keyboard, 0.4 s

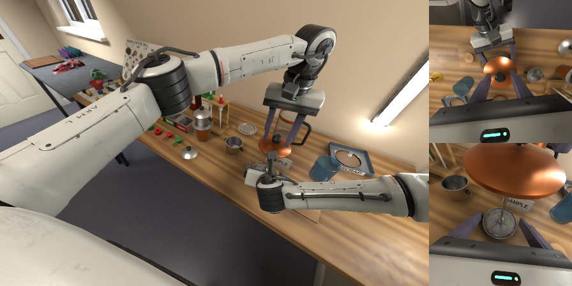R 196 505 359, 25 64 72, 95 0 -33, 110. L 196 336 360, 1 100 0, -90 1 43, 56. Base. Camera 527, 0 70 71, 100 0 0

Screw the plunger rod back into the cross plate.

R> a5 r12 s14 q1 L> r17 s1 x1
